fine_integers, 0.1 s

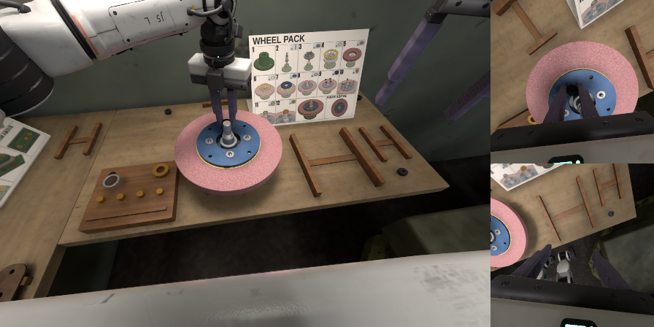R 370 -320 302, 0 0 -100, -45 -89 0, 96. L 534 9 146, -1 0 -100, -34 -94 0, 26. Base. Head -5 54. Camera 143 -7 481, 58 -6 -81, -9 -100 0
36975,-32012,30152,30571,-7206,33,9628,53436,932,14646,30915,-5455,-115,2646,0,0,0,-946,9433

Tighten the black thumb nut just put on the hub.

36971,-31999,30154,30569,-7205,34,9628,53428,825,14650,29823,-9838,-119,4144,3,-1,0,-961,9434
